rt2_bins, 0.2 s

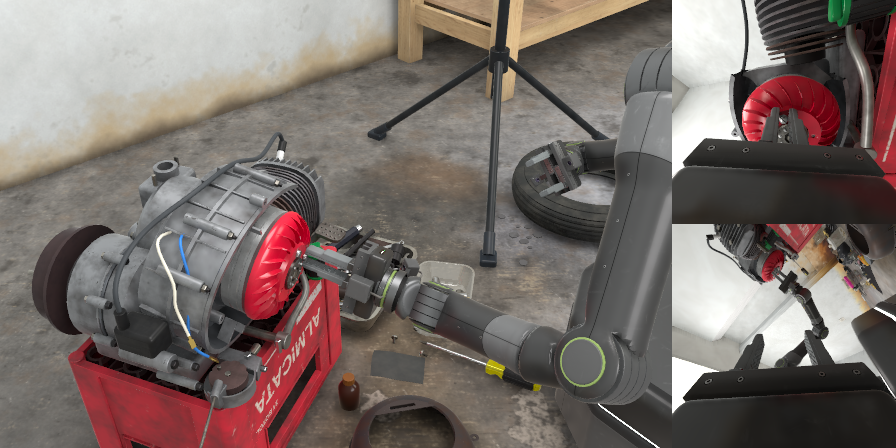R 456 -37 315, -21 95 23, -67 3 -74, 58. L 438 550 406, 86 48 19, 2 33 -94, 13. Camera -333 1043 1117, 67 -47 -58, -60 -80 -4

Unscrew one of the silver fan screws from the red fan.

0 128 128 128 128 128 128 120 128 128 131 55 84 119 236
